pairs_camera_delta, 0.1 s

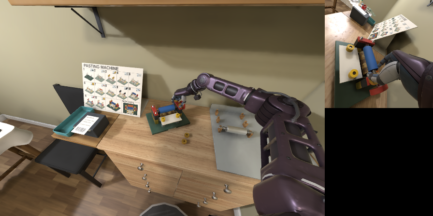R 89 -23 624, -7 71 70, -90 -35 27, 15, tips 27 23 103, 13 65 105, 6 36 62, -8 34 55, -18 33 50. Base. Camera 524, 0 -73 -68

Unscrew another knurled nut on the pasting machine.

position x=+2 y=-7 z=+11 rotation rx=+0.1 ry=+0.1 rz=+0.0 grip=+19 thumb thumb_x=-11 thumb_y=-20 thumb_z=+2 index index_x=+0 index_y=-1 index_z=+0 middle middle_x=+0 middle_y=+0 middle_z=+0 ring ring_x=+0 ring_y=+0 ring_z=+0 little little_x=+0 little_y=+0 little_z=+0 | base forward=+0 left=+0 turn_left=+0.0
